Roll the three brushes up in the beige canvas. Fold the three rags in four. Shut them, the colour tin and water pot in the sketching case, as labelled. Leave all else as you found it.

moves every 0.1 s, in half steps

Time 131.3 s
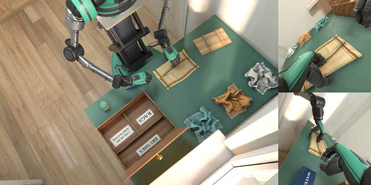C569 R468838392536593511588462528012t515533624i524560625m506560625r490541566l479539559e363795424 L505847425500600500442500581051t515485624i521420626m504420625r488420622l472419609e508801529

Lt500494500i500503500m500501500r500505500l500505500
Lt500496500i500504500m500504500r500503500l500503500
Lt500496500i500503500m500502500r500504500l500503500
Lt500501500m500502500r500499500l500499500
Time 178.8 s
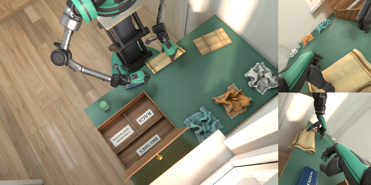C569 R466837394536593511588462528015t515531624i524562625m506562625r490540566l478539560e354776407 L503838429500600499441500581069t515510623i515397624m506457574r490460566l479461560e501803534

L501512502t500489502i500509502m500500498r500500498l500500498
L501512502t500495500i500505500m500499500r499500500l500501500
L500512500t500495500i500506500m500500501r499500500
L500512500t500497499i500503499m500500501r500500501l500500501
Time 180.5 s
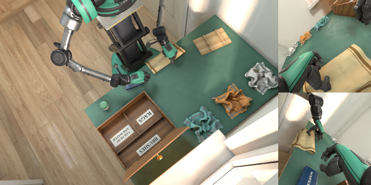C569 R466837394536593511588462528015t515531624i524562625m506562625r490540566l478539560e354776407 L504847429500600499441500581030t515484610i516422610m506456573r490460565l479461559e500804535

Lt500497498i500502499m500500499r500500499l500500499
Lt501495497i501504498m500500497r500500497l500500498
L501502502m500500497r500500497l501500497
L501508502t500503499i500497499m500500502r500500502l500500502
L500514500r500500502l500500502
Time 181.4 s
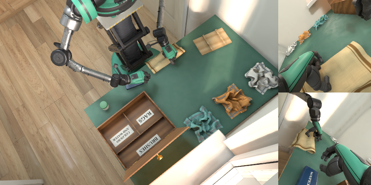C569 R466837394536593511588462528015t515531624i524562625m506562625r490540566l478539560e354776407 L504851429500600499441500581031t516485607i516421608m506456574r490460566l479461560e499804535

L500508500
L500506500
L500504500
hold
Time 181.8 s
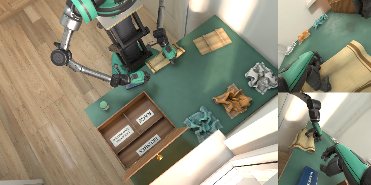C569 R466837394536593511588462528015t515531624i524562625m506562625r490540566l478539560e354776407 L504852429500600499441500581030t515484607i516421608m506456574r490460566l479461560e499804535

hold
Lt501495500i500505500
hold
hold
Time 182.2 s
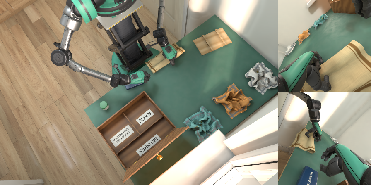C569 R466837394536593511588462528015t515531624i524562625m506562625r490540566l478539560e354776407 L503852429500600499441500581027t516483607i516425608m506456574r490460566l479461560e499804535

Lt501501500i501505500
Lt500501500i500505500
Li501505500
Li501505500
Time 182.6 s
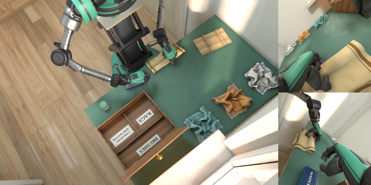C569 R466837394536593511588462528015t515531624i524562625m506562625r490540566l478539560e354776407 L504852429500600499441500581025t516483607i517430608m506456574r490460566l479461560e499804535

Li501505500
Li500506500
Li500501499
Lt500495499i500503498m500500499r500500499l500500499
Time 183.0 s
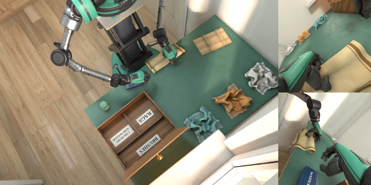C569 R466837394536593511588462528015t515531624i524562625m506562625r490540566l478539560e354776407 L504852429500600499441500581024t516484607i517432609m506456574r490460566l479461560e499804535

Lt501493498i501506497m500500497r500500497l500500497
Lt501492498l501500497
Li501506498m500500497r500500497
Lt500495499i501506498m500500497r500500497l501499497
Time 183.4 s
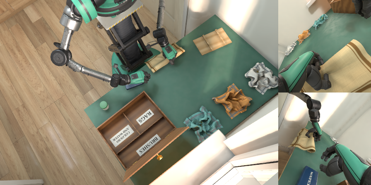C569 R466837394536593511588462528015t515531624i524562625m506562625r490540566l478539560e354776407 L504852429500600499441500581018t517478606i518435607m506456570r490460563l479461557e499804535

Lt500495500i501505499m500500497
Li501505499m500500497r500500497
Lt501496499i501505499m500500497r500500497l500500498
Lt501496499m500500497l500500498
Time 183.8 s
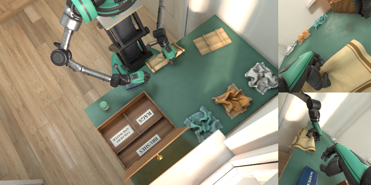C569 R466837394536593511588462528015t515531624i524562625m506562625r490540566l478539560e354776407 L503852429500600499441500581013t517475606i518437607m506456567r490460560l479460555e499804535

Lt501496499i501506499m500500497r500499497l500500498
L500496500t500496499m500499498l500499498
L500492500t500496498
L502486499t500496498i501508498r499499499
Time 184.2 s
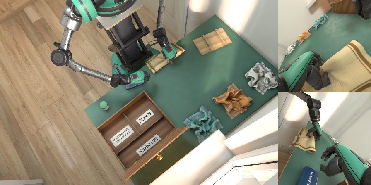C569 R466837394536593511588462528015t515531624i524562625m506562625r490540566l478539560e354776407 L503851429500600499441501581012t517473607i518437608m506455563r491459557l479459552e499804535

L502484499t501495498l500499499
L500484500t500496498i501508497r499499499e510498497
L500486500t500496499i500505498r500499499
L500484500t500496499i500505499
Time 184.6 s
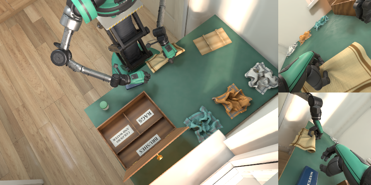C569 R466837394536593511588462528015t515531624i524562625m506562625r490540566l478539560e354776407 L504848429500600499441500581006t517470606i519443606m506455563r490458556l478458551e501803535

L500482500
L500482500t500496498i501506498r500499500
L500484500t500496498i501508497
L500488500
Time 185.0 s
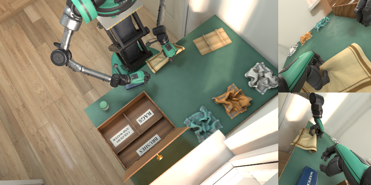C569 R466837394536593511588462528015t515531624i524562625m506562625r490540566l478539560e354776407 L504845429500600499441500581004t518468606i518442608m506455563r490457556l478458551e501803535

Lt501496498
Lt501495498i502509496
hold
Lt500495497
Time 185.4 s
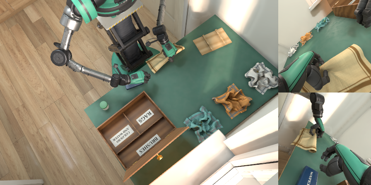C569 R466837394536593511588462528015t515531624i524562625m506562625r490540566l478539560e354776407 L504844429500600499441500581004t518468607i519442609m506455563r490457556l478458551e501803535

Lt500494497i501509496
hold
hold
Li502509495
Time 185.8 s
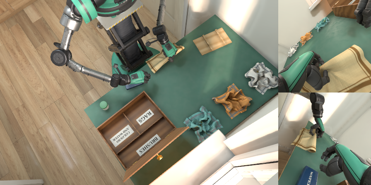C569 R466837394536593511588462528015t515531624i524562625m506562625r490540566l478539560e354776407 L504844429500600499441500581004t518468607i518443610m506455563r490457556l478458551e501803535

hold
hold
hold
L502494496
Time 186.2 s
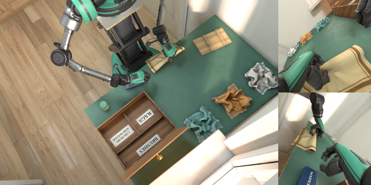C569 R466837394536593511588462528015t515531624i524562625m506562625r490540566l478539560e354776407 L504844429500600499441500581004t518468607i519443610m506455563r490457556l478458551e501803534

L503488495
L505484493
L505482493
L505482493
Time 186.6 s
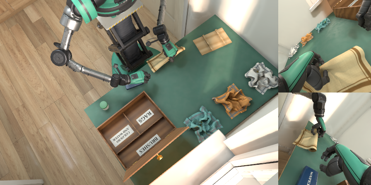C569 R466837394536593511588462528015t515531624i524562625m506562625r490540566l478539560e354776407 L504842428500600499441501581004t518468607i519443610m506455563r490457556l478458551e501803533

L505484493
L505484493
L505484493
L505482493
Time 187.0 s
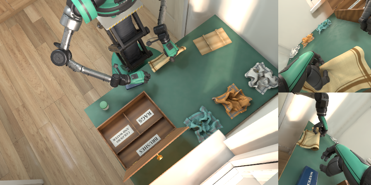C569 R466837394536593511588462528015t515531624i524562625m506562625r490540566l478539560e354776407 L505838427500600499441501581004t518468607i519443610m506455563r490457556l478458551e502804531

L503484495
L503490497
hold
hold
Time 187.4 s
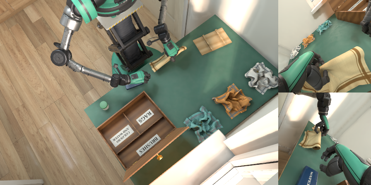C569 R466837394536593511588462528015t515531624i524562625m506562625r490540566l478539560e354776407 L506836426500600499441500581004t518468607i519443610m506455563r490457556l478458551e502804530

hold
L503490495
L507480489
L510476487
L510478487
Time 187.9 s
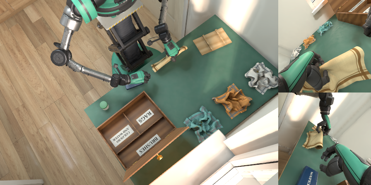C569 R466837394536593511588462528015t515531624i524562625m506562625r490540566l478539560e354776407 L507833424500600499441501581004t518468607i519443610m506455563r490457556l478458551e503804528

L511480485
L512482483
L513484481
L513484481
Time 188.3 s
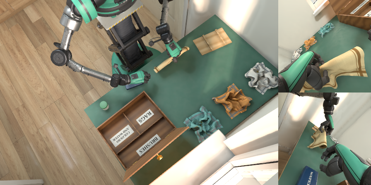C569 R466837394536593511588462528015t515531624i524562625m506562625r490540566l478539560e354776407 L509830421500600499441501581004t518468607i519443610m506455563r490457556l478458551e504803523

L514484483
L514484483
L513486481
L515488480
